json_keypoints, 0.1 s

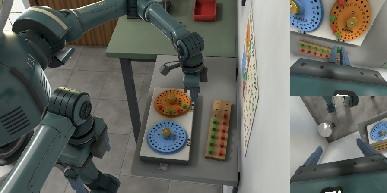R 344 -92 247, 0 0 -100, 0 100 0, 110. L 466 325 94, 7 2 -100, -19 98 0, 11. Base. Camera 653 -405 885, -31 62 -72, 93 36 -9
{"right": {"points": [343.9, -92.0, 367.0, 343.8, -157.0, 246.9, 343.8, -27.0, 247.0]}, "left": {"points": [457.9, 323.4, 214.1, 463.0, 340.5, 94.4, 468.8, 310.1, 94.4]}, "base": [0.0, 0.0, 0.000]}

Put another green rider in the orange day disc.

{"right": {"points": [343.6, -92.2, 367.0, 343.7, -157.2, 247.0, 343.7, -27.2, 247.0]}, "left": {"points": [404.8, 320.6, 223.4, 409.3, 335.4, 103.7, 414.4, 309.0, 103.6]}, "base": [-0.1, 0.0, 0.000]}
